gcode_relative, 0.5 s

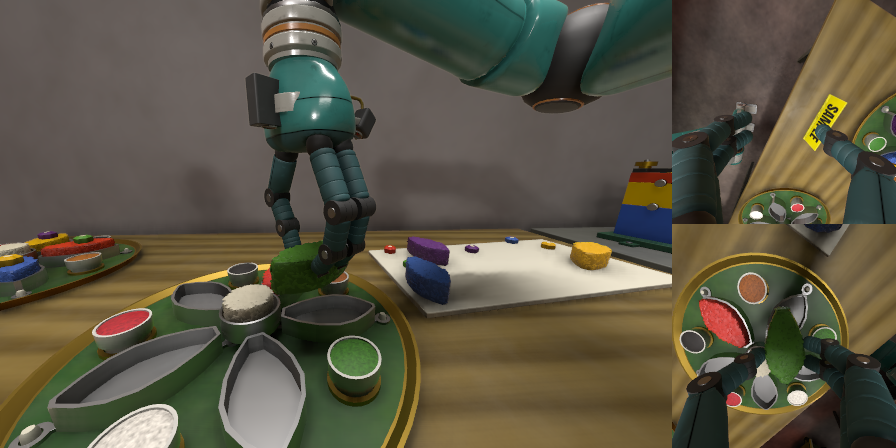R 388 -54 100, 0 -1 -100, -87 -50 0, 39, tips 0 -28 146, 12 28 147, -12 28 146. L 304 442 153, 0 1 -100, 99 17 0, 70, tips 0 44 145, 12 -43 146, -12 -43 147. Base. Camera 187 -25 169, 94 -26 -23, -26 -96 0

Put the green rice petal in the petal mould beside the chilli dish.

T1 G91 G1 X-19.7 Y116.2 Z-15.0 A0.1 B0.3 C-1.0 S24.8
T2 G91 G1 X0.0 Y0.0 Z0.0 A0.0 B0.0 C0.0 S69.8
